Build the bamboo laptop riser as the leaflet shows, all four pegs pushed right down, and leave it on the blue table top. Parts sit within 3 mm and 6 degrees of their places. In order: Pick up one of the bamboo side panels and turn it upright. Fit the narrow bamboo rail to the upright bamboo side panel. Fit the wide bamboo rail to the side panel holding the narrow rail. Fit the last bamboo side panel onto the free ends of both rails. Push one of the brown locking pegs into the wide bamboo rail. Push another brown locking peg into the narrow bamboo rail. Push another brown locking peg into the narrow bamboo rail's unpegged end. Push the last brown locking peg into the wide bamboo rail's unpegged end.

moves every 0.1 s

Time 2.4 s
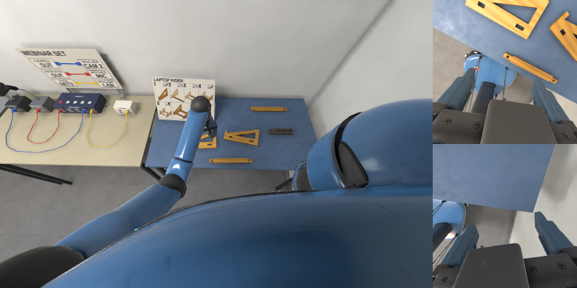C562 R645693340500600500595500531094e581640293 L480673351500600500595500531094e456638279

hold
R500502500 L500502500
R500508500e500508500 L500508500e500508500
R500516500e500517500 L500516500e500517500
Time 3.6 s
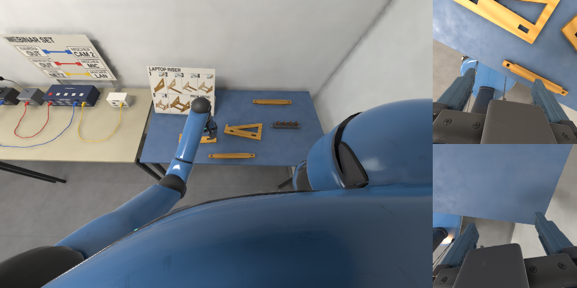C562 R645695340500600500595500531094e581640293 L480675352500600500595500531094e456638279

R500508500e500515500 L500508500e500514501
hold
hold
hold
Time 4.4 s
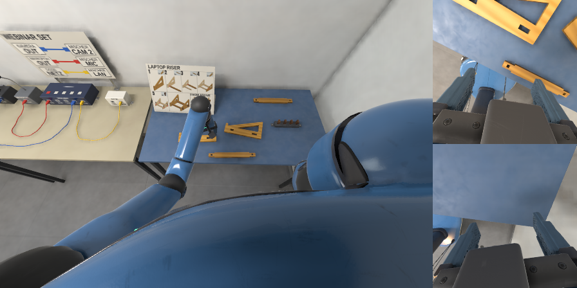C562 R644693341500600500595500531081e581640293 L480673351500600500595500531094e456638279

R475500508499502500460 L499501499501500500500
R462500512499502500468 L498501499
R453500514499502500500 L498502499501501499500
R449500515498503500500 L498502498
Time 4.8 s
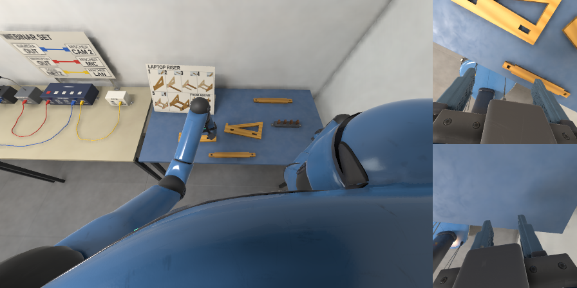C562 R626693346500600498596500528042e571644292 L479674351500600501595499530094e455639278

R448500515498503501500 L498501498
R448500515499503501500 L498501498
R448500515499503501500 L499501497
R448500515499503501500 L499501497
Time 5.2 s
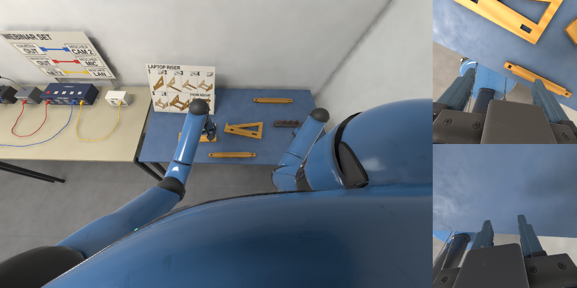C562 R606693352500600496597501524042e561648290 L479674350501600501595499530094e455640277

R448500515499503500500 L498501497501501499500
R448500515499503500500 L497501498
R448499515500503501500 L498500498
R448500515500503501500 L498500497
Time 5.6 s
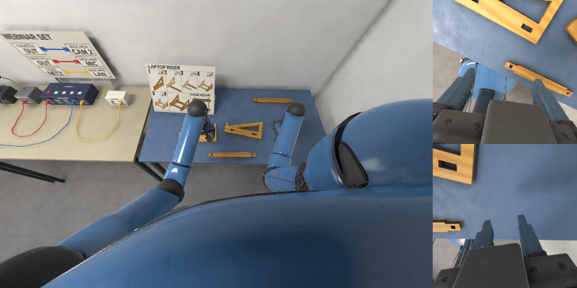C562 R580693360500600495598501518042e553650289 L478675349502600502596498529094e454641276

R448500516 L498501497
R448500515499502500500 L498501497
R448500515499503500500 L499501497500501500500
R448500515500503501500 L498501498
